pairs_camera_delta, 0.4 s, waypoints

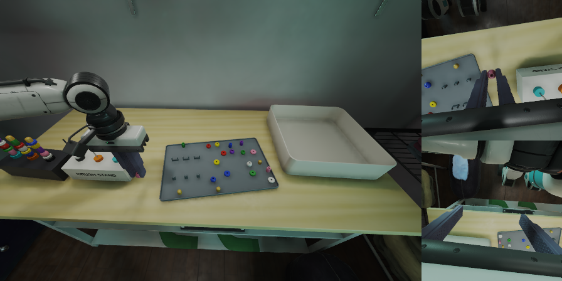R 292 96 118, 0 72 70, -99 -8 8, 128. L -223 97 464, 1 72 70, -100 -1 3, 18. Base. Camera 506, 0 -72 -70

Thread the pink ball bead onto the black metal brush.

R: position x=+0 y=+0 z=+0 | L: position x=-86 y=-55 z=-11 rotation rx=+0.0 ry=-0.3 rz=+0.3 grip=-18 | base forward=+0 left=+0 turn_left=+0.0
